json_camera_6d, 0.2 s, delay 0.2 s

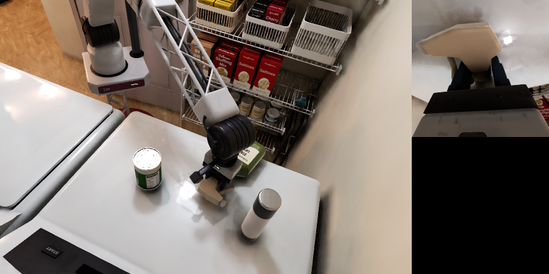R 34 128 769, -15 69 71, -79 -52 34, 42. Camera 1661, 9 -62 -78
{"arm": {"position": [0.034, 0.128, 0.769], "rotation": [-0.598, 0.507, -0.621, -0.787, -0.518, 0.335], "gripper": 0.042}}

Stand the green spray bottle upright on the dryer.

{"arm": {"position": [0.037, 0.086, 0.710], "rotation": [-0.531, 0.298, -0.793, -0.790, -0.513, 0.336], "gripper": 0.032}}
